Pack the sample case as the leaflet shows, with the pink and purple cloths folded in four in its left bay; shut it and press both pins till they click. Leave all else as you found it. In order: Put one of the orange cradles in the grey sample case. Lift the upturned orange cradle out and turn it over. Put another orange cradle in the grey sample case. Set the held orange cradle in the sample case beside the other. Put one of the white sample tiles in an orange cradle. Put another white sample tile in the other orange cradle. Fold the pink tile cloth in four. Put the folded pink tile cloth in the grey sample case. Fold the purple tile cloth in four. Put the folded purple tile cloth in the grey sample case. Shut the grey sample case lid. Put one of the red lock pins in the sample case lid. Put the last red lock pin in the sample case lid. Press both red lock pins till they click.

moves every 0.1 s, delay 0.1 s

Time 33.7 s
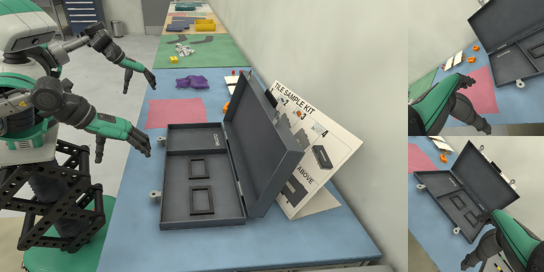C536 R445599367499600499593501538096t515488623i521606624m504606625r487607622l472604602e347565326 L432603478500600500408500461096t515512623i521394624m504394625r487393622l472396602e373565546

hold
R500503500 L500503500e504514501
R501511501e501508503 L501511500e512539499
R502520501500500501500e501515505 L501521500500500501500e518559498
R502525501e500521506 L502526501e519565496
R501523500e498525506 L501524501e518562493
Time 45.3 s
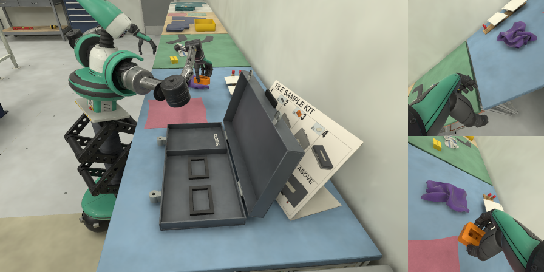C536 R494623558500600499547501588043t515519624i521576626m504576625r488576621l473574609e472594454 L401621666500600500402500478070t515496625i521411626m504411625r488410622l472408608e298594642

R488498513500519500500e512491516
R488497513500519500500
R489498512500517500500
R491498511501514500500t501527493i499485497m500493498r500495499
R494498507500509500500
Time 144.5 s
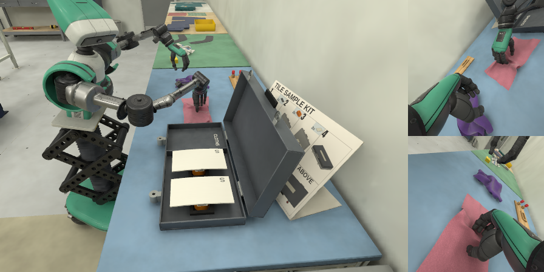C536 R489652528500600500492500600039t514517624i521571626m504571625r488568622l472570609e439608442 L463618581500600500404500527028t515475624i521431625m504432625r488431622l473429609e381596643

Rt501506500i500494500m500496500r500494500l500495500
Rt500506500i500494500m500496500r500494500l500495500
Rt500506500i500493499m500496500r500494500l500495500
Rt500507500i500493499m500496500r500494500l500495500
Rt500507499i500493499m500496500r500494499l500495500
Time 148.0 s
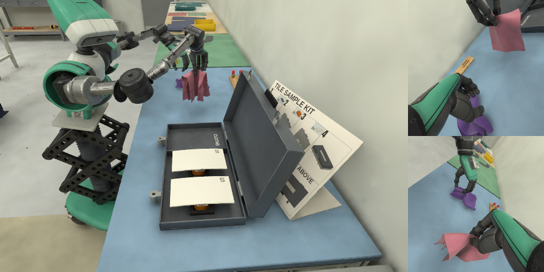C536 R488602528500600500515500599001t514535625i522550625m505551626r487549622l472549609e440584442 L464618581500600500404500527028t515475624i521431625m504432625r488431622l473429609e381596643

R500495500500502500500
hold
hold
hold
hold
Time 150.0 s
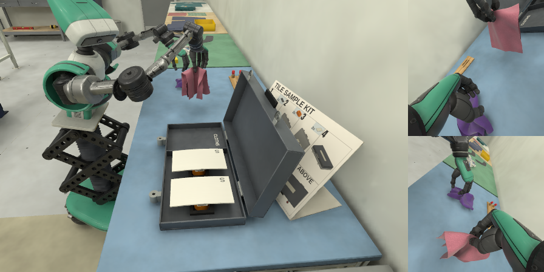C536 R489600528500600500518500598001t514535625i522550625m505551626r487549622l472549609e439583443 L464618581500600500404500527028t515475624i521431625m504432625r488431622l473429609e381596643

hold
hold
hold
hold
hold
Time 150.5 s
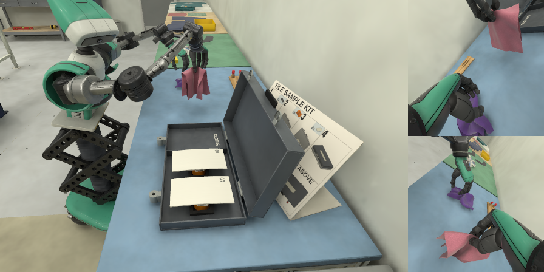C536 R489600528500600500518500598001t514535625i522550625m505551626r487549622l472549609e439583443 L464618581500600500404500527028t515475624i521431625m504432625r488431622l473429609e381596643

hold
hold
hold
hold
hold
hold
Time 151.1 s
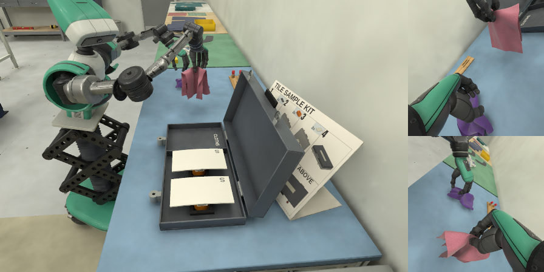C536 R489600528500600500518500598001t514535625i522550625m505551626r487549622l472549609e439583443 L464618581500600500404500527028t515475624i521431625m504432625r488431622l473429609e381596643

hold
R496499486500507500500
R492499471500515500500
R488499458500521500500
R486499454500523500500e475498452
R486500453500524500500
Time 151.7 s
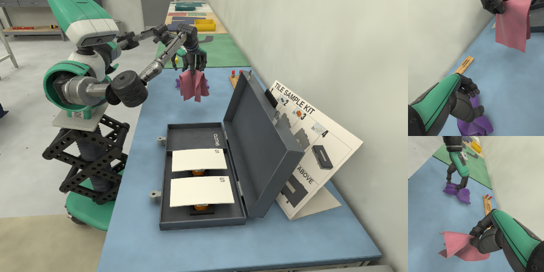C536 R486600517500600500536500593001t514535625i522550625m505551626r487549622l472549609e435583431 L464618582500600500404500527028t515475624i521431625m504432625r488431622l473429609e381596643

R487500454500524501500
R487500454499524501500
R487499453499524501500
R487499452500525501500
R487499453500525500500
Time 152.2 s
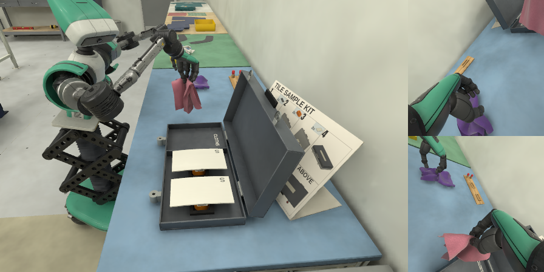C536 R479600492500600500573500568000t513535625i522549625m505551626r487549622l472549609e419584409 L464618581500600500404500527028t515475624i521431625m504432625r488431622l473429609e381596643

R487499453499524500500e469502477
R487499453499524501500e468501481
R487500453499524501500
R488502455499524501500m500488494
R492508463500519501500
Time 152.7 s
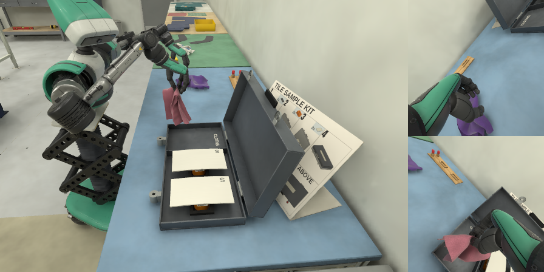C536 R472600467500600501596499529000t512535625i522549625m505551626r487549622l472549609e402586397 L464618581500600500404500527028t515475624i521431625m504432625r488431622l473429609e381596643

R496515474500513500500
R502524487499507500500
R508529497t508539482
R515528501
R519526502
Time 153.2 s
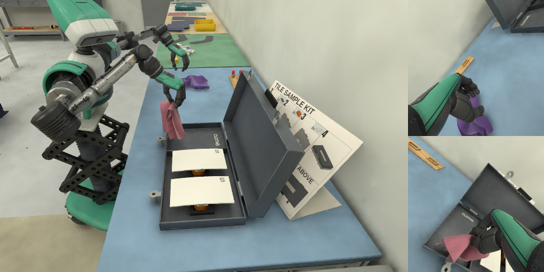C536 R470608455501600501600499508000t512535625i522549625m505551626r487549622l472549609e394590393 L463618581500600500404500527028t515475624i521431625m504432625r488431622l473429609e381596643

R522524502
R523524502500500500500t508538481
R523523502
R523523502
R523524502e513501506
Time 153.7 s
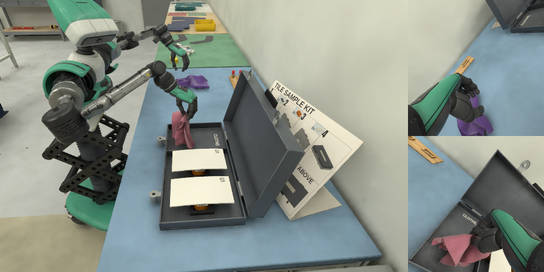C536 R483623456500600500600500508000t512535625i522549625m505551626r487550623l472549609e399592395 L464618581500600500404500527028t515475624i521431625m504432625r488431622l473429609e381596643

R523524502
R523523502
R522523502
R522523502
R522523502
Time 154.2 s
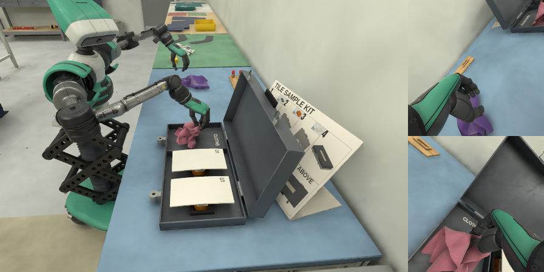C536 R495636457500600500600500508000t512535625i522549625m505551626r487550623l472549609e407594399 L464618581500600500404500527028t515475624i521431625m504432625r488431622l473429609e381596643

R522521502
R521518502
R518514501
R515511501t508537482
R509505501t506527489i498489495m499495496r500502500l499505501
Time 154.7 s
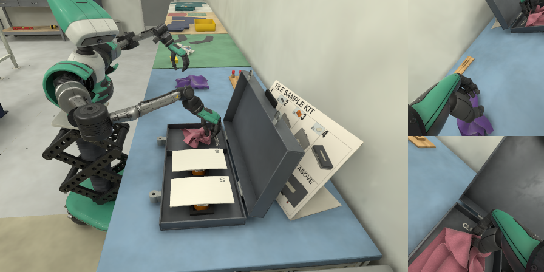C536 R505646458499600500600501508000t512535625i522549625m505551626r487550623l472549609e414597404 L464618581500600500404500527028t515475624i521431625m504432625r488431622l473429609e381596643

R503502500t504507496i499507500m499508499r500510500l499511501
Rt503492499i499516500m499516499r500517499l499518501
Rt503487500i499517500m500515499r501515498l501516499
Rt502486502i500514500m500510500r501508499
Rt501494501i500505500r500503500l501505499
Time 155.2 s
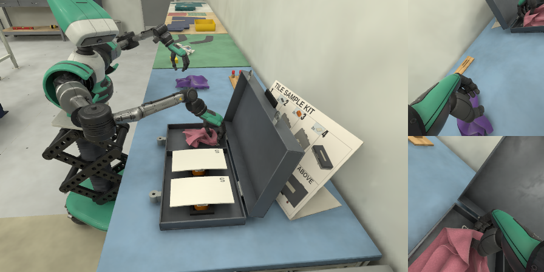C536 R508648458500600500600500508019t515531624i521563626m504565625r487566622l471566610e416598405 L464618581500600500404500527028t515475624i521431625m504432625r488431622l473429609e381596643

hold
R500497500t500501500
R498487500
R495476500e496490497
R490469500
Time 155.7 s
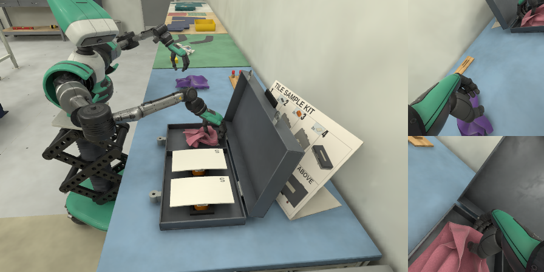C536 R508646458500600500600500508029t515525624i521568626m504569625r487568622l472571609e416597404 L464618581500600500404500527028t515475624i521431625m504432625r488431622l473429609e381596643

R486466501m500499500
R478467502
R470468505
R464468506
R462469506
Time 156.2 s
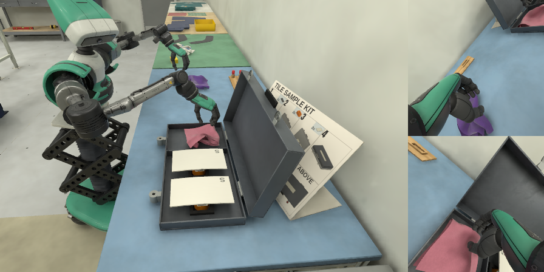C536 R500631459501600500600499508028t515525624i521568626m504568625r487568622l472571609e411592401 L464618581500600500404500527028t515475624i521431625m504432625r488431622l473429609e381596643

R461470506
R461470507
R462470507
R464472506e490491495
R471478505e493492497
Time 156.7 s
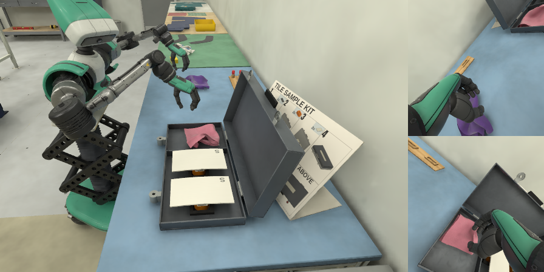C536 R480615463501600500600499508028t515525624i521568626m504568625r487568622l472571609e403589397 L464618581500600500404500527028t515475624i521431625m504432625r488431622l473429609e381596643

R480484504e495495499
R490492502e498497500
R496497501
hold
hold
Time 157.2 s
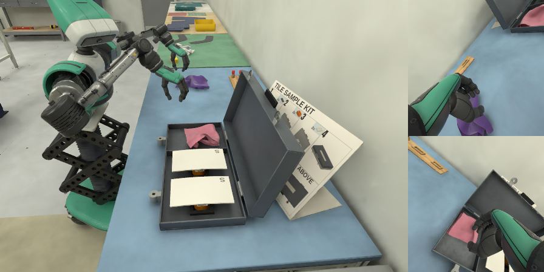C536 R469606465501600500600499508028t515525624i521568626m504568625r487568622l472571609e400587396 L464618581500600500404500527028t515475624i521431625m504432625r488431622l473429609e381596643

R511510499t500498500i500502500m500502500r500502500l500502500 L497503515500499500500t500501500i500499500m500499500r500499500l500499500
R523521499m500503500r500503500 L495508530500497500500t500502500i500498500m500497500r500498500l500497500
R532530499t500495500i500504500m500505500r500505500l500504500 L493512543500495500500
R536533499t500498500i500502500m500502500r500502500l500502500 L492514548500494500500t500503500i500497500m500497500r500497500l500497500
R538536499t500494500i500505500m500505500r500505500l500505500 L491514551500494500500
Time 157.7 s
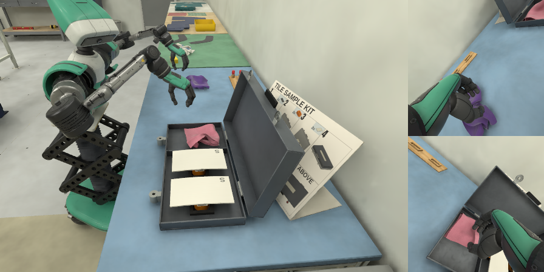C536 R477613464500600500600500508033t515523625i521571626m504571625r487572622l472573609e403589397 L462621592500600500403500524032t515476624i521430625m504429625r488429622l473427609e371596645

R539536499t500498500i500502500m500502500r500502500l500502500 L491513551500494500500t500503500i500497500m500498500r500497500l500498500
R537536498t500494500i500506500m500506500r500506500l500506500 L491513551500494500500m500498500
R532535497t500498500i500502500m500501500r500501500l500502500e514506509 L492513549500494500500t500502500m500498500r500498500l500498500
R522532497t500496500i500504500m500504500r500504500l500504500 L493511540500495500500
R512528496 L495508528500497500500
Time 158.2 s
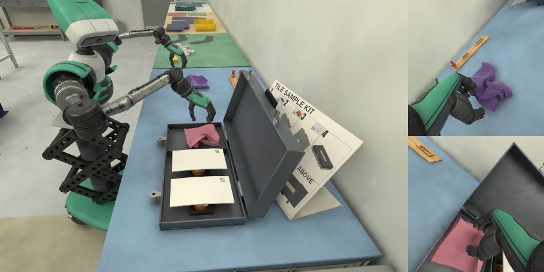C536 R495630464499600500600501508044t515517625i521576626m504577625r487577622l472579609e412593402 L457628616500600500401500514038t515479624i521426625m504427625r488426622l473424609e352592645

R504527495 L497504515
R500525493 L499501505501499500500
R497517490
R495509488
R494503486
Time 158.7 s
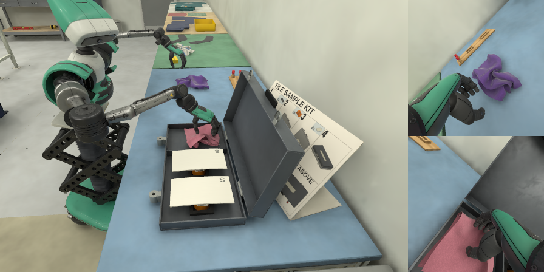C536 R499645461500600500600500508050t515515625i521579626m504580625r487580622l472582609e411597401 L456631627500600500400500509039t515480624i521426625m504426625r488425622l473423609e349591644

R494502486
R494501486
R494501486
R494501486
R494500486
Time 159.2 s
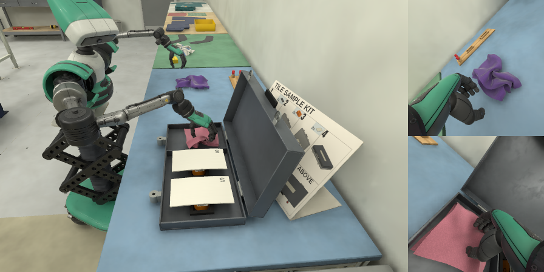C536 R496647453500600500600500508050t515515625i521579626m504580625r487580622l472582609e405597397 L456631627500600501400500509039t515480624i521426625m504426625r488425622l473423609e349591644

R495492490
R495482495
R495473500
R492467503
R486463507500498500500
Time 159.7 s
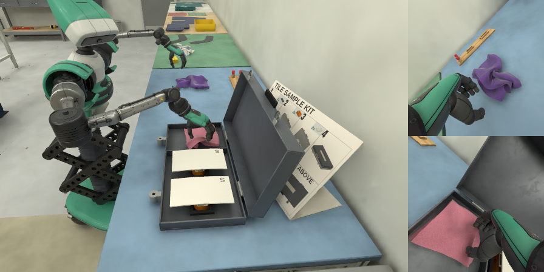C536 R493641449500600500600500508050t515515625i521579626m504580625r487580622l472582609e401596395 L456631627500600501400500509039t515480624i521426625m504426625r488425622l473423609e349591644

R480462510500495500500
R474460513500493501500
R471459514500493501500e492488496
R470460515500493500500e493489498
R471461515500493500500
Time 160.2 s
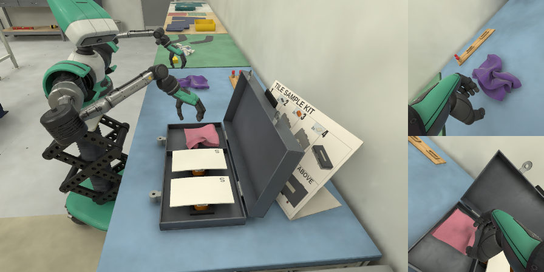C536 R484622453500600500599500515050t515515625i521579626m504580625r487580622l472582609e397592394 L456631627500600501400500509039t515480624i521426625m504426625r488425622l473423609e349591644

R476469512500494501500
R483477508500496501500
R491488505
hold
hold
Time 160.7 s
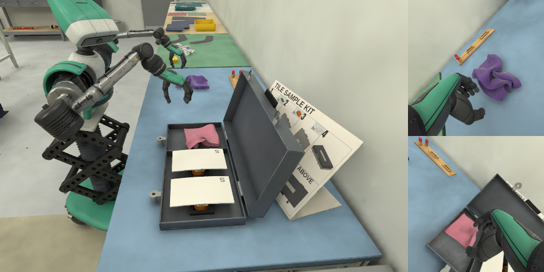C536 R472606460501600500597499525050t515515625i521579626m504580625r487580622l472582609e396589394 L455631627500600501400500509039t515480624i521426625m504426625r488425622l473423609e349591644

R500500500
L499501498t500499500i500502500m500502500r500502500l500502500
L498508491499500498500t501495500
L498516483499500497500t500498500i500501500m500502500r500503500l500502500
L497522478499500496500t500496500i500501500r500503500l500503500
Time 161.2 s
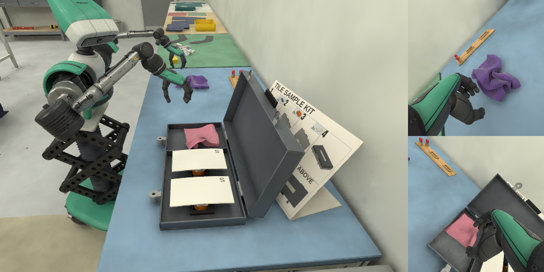C536 R472606460500600500597500525050t515515625i521579626m504580625r487580622l472582609e396589394 L455631626501600500400500509038t515480624i521427625m504427625r488426622l473424609e348591644

L497524477500500496500t501487497i500507499m500504499r500503500l500503500e494502500
L497522483500500497500t500499500i500503500m500503500
L499518490t501493498i500504499m500503499
L499519496499500499500t499506502i500498501m500500501
L500518498
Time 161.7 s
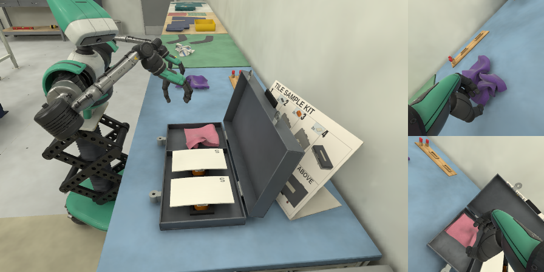C536 R471606460500600500597500525050t515515625i521579626m504580625r487580622l472582609e396588394 L454644616506600500401506509025t515471623i521432625m504431625r488430622l472428609e347591644

L500517500
L500515500t500502500
L499509500
hold
L500502500t501495500i500506500m500506499r500506500l500505500
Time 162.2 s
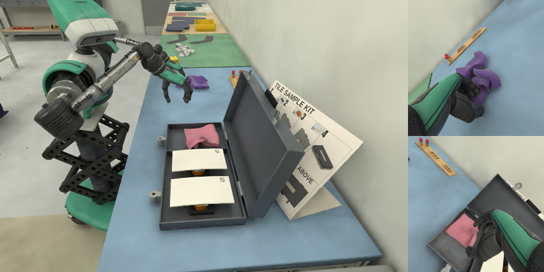C536 R471606460500600500597500525050t515515625i521579626m504580625r487580622l472582609e396588394 L455651616507600499401507509030t514476624i521430626m504430626r488430622l472428609e347592644

Lt501496500
Li500506500m500506500r500506500l500505500
Lt501495500i500506500m500505500r500506500l500505500
Li500506500m500505500r500506500l500505500
Lt500495500i500506500m500506500r500506499l500505500
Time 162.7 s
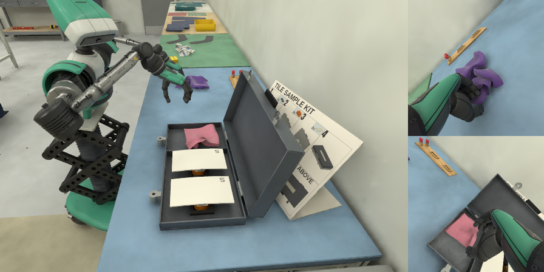C536 R471606460500600500597500525050t515515625i521579626m504580625r487580622l472582609e396588394 L454651616507600499401507509021t515473624i521437626m504438626r488438622l472434609e347592644

Lt500494500i500507500m500505500r500506499l500505500
Lt500493500i500507500m500505500r500506500l500505500
Lt500492499i500507499m500506499l500505500
Lt500492499i500508498m500506499r500505500l500505500
Lt500492499m500505500r500505500l500505500
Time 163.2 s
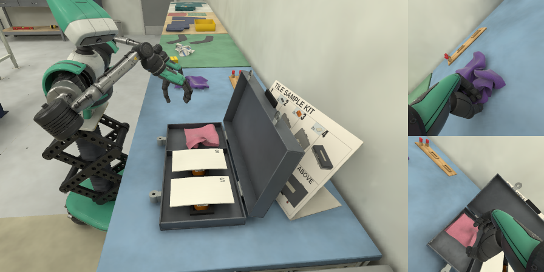C536 R471606460500600500597500525050t515515625i521579626m504580625r487580622l472582609e396588394 L454651616507600499401507509006t515468625i521447626m504445625r488447622l472443609e347592644

R500499500 Lm500505500r500505500l500505500
Lt500492499m500505500l500505500
Lt501489497i499504499m501503499
Lt503476490i498512495m501506496
Lt504464483i497519491m501510494
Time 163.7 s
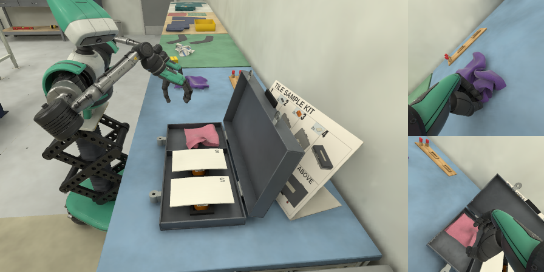C536 R471606460500600500597500525050t515515625i521579626m504580625r487580622l472582609e396588394 L455651616508600499401508509000t515464625i522449626m504450626r488453622l472450609e347592644

Lt505462481i497521490m501511494
hold
L500495501
L500483500i496522489
L500472500t505464481i496523489m500510495
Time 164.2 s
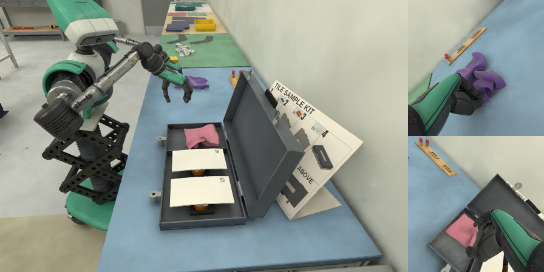C536 R471606460500600500597500525050t515515625i521579626m504580625r487580622l472582609e396588394 L455651616507600499401507509000t515461625i523449626m505452625r488453622l472451609e347592644

L500467499i496523489
L501466497
L504465493500501499500
L506463488499502497500
L509459481499503494500
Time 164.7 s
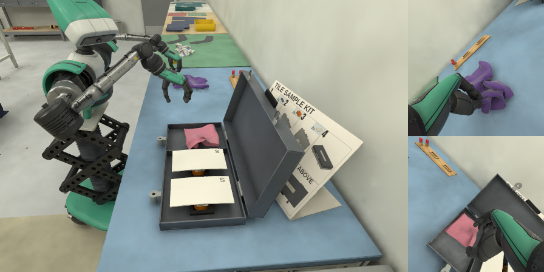C536 R471606460500600500597500525050t515515625i521579626m504580625r487580622l472582609e396588394 L455634614508600499401508510000t515460625i522448626m507452625r488453622l472451609e347591644

L511456476499504493500
L512455474498504493500
R501499505504500501500m500499500 L512455474498504493500
R503497513510501502500 L512456474498504493500
R504495520515502502500i500499500r500499500l500499500 L512456474498504493500
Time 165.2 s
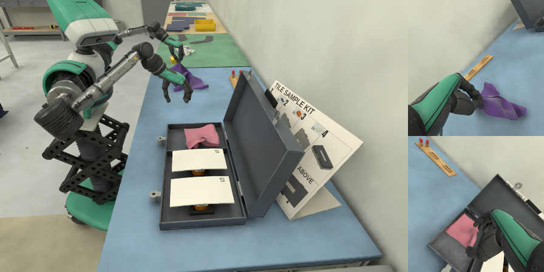C536 R472606461500600502597500525050t515515625i521579626m504579625r487580622l472582609e396588394 L461611602520598496403520516000t515460625i522448626m507452625r488453622l472451609e356592645

R505494524518503503500 L512456474498503492500
R505494525519503503500t500501500 L512455474498503492500
R505494525519503503500 L512456474498504493500
R505494525519503503500m500499500r500499500 L512456474498504493500e537493493
R505495525519503503500t500501500 L512456474498504492500
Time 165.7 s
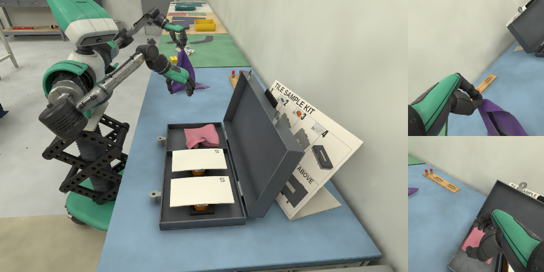C536 R474603474495594533598498520049t515515625i521578626m504579625r487579622l472581609e398589395 L468587588532594491408533521000t515460625i522448626m507452625r488453622l472451609e374593644

R504495525519503503500i500499500l500499500 L512455474498503492500
R504494525519503503500 L512455474498503492500
R504495525519503503500t500501500m500499500r500499500 L512456473498504492500
R505496525518503503500 L512456474498504492500
R504496525518503503500t500503500i500498500l500499500 L512456474498504492500
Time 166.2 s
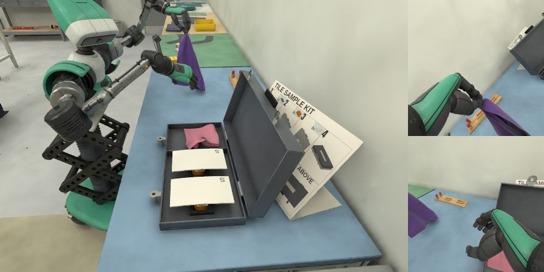C536 R476599489493578563599498514047t515516625i521578626m504578625r487578622l472580609e401591396 L475564574543589485415546526000t515460624i522448626m507452625r488453622l472451609e393587638

R504496526519503503500t500501500i500499500 L512457474498503492500e525480481
R504496524518503503500m500499500 L510462477498503493500
R503496520516503502500e505501503 L508470483499502495500
R502497514511502501500 L505481490499501496500
R500498507 L502492496
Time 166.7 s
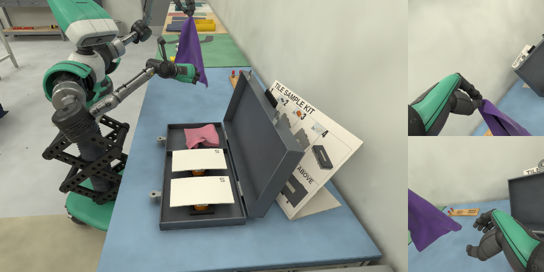C536 R479597501493556583600500509044t515517625i521576626m504577625r487578622l472579609e404593397 L481544562552583480422555529000t515460624i522448626m507452625r488453622l472451609e405578628

L500498499
hold
hold
hold
R500500500
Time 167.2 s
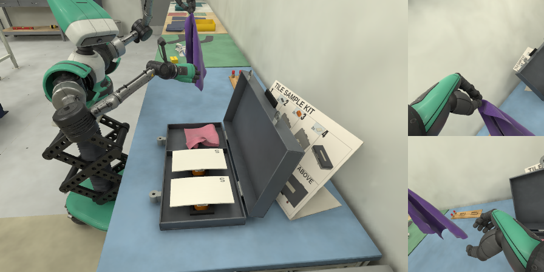C536 R479596504494550586600500507044t515517625i521576626m504576625r487578622l472579609e404593397 L482541560554582480423557529000t515460624i522448626m507452625r488453622l472451609e406577627

R500500500
hold
hold
hold
R500500500
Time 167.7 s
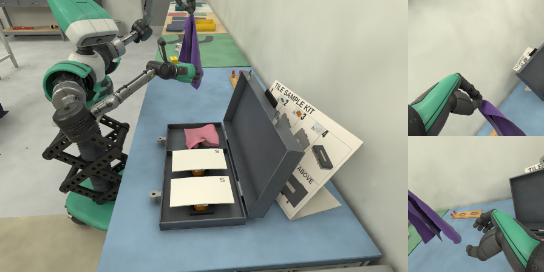C536 R479596504494550586600500507044t515517625i521576626m504576625r487578622l472579609e404593397 L482541560554582480423557529000t515460624i522448626m507452625r488453622l472451609e406577627

hold
hold
hold
hold
hold
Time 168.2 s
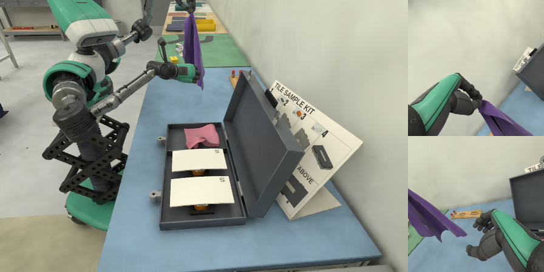C536 R479596504494550586600500507044t515517625i521576626m504576625r487578622l472579609e405593397 L482541560554582480423557529000t515460624i522448626m507452625r488453622l472451609e406577627

hold
hold
hold
hold
hold
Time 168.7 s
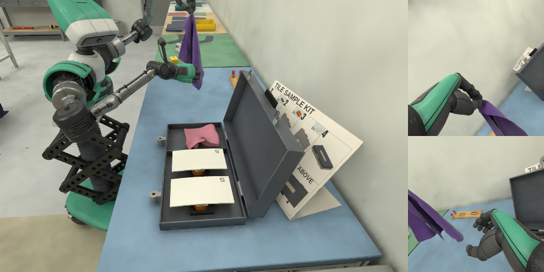C536 R479596504494550586600500507044t515517625i521576626m504576625r487578622l472579609e405593397 L482541560554582480423557529000t515460624i522448626m507452625r488453622l472451609e406577627

hold
hold
hold
hold
hold
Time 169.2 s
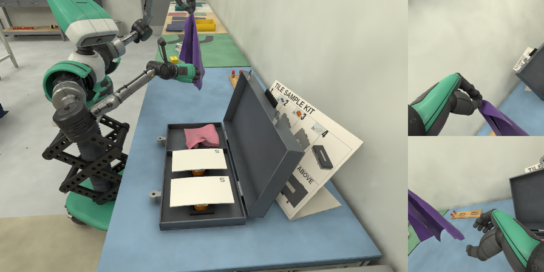C536 R479596504494550586600500507044t515517625i521576626m504576625r487578622l472579609e405593397 L482541560554582480423557529000t515460624i522448626m507452625r488453622l472451609e406577627

hold
hold
hold
hold
hold
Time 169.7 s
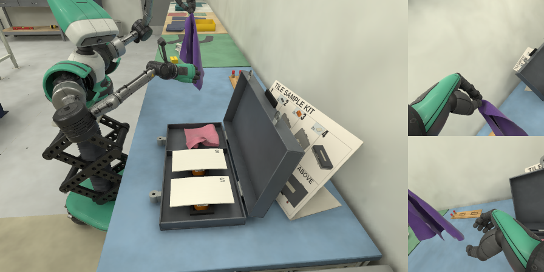C536 R479596504494550586600500507044t515517625i521576626m504576625r487578622l472579609e405593397 L482541560554582480423557529000t515460624i522448626m507452625r488453622l472451609e406577627

hold
hold
hold
hold
hold
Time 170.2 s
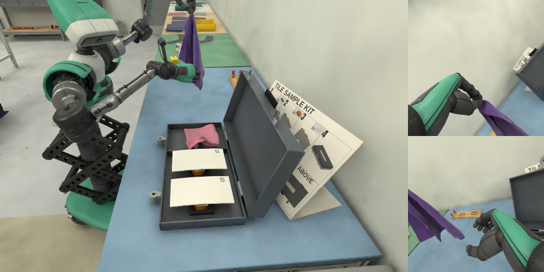C536 R479596504494550586600500507044t515517625i521576626m504576625r487578622l472579609e405593397 L482541560554582480423557529000t515460624i522448626m507452625r488453622l472451609e406577627

hold
hold
hold
hold
hold
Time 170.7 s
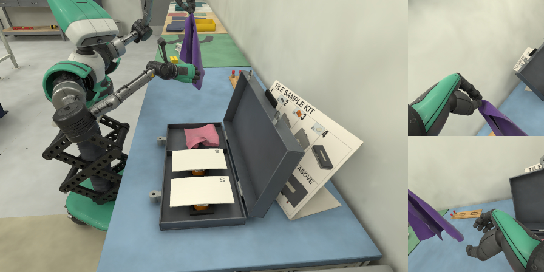C536 R479596504494550586600500507044t515517625i521576626m504576625r487578622l472579609e405593397 L482541560554582480423557529000t515460624i522448626m507452625r488453622l472451609e406577627

hold
hold
hold
hold
hold
